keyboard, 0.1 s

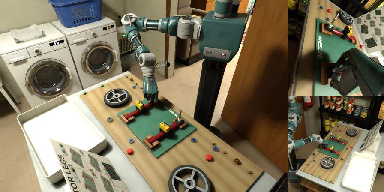R 22 661 751, 0 100 0, 12 0 -99, 4, tips 18 32 107, 19 58 109, 6 45 63, -10 43 56, -22 42 51. Base. Camera 703, -3 64 77, 100 5 0

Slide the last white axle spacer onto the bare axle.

> d1 r6 z3 thumb 0 -1 0 index -1 1 1
